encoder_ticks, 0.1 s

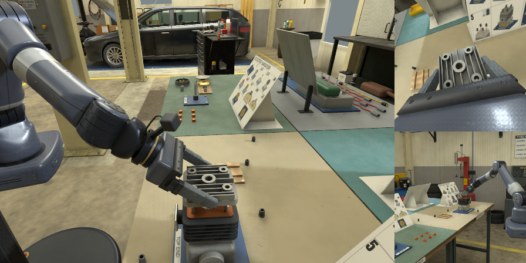R joints 53 54 57 -125 -36 -75, 583 -509 198, 77 -21 -61, -26 -96 0, 100. Torso joints 540. Base. Camera 460 -865 505, 25 85 -46, 95 -30 -3
2647,2662,2701,630,1641,1200,100,540,0,0,2048

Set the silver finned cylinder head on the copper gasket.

2648,2666,2704,642,1645,1186,86,540,0,0,2048
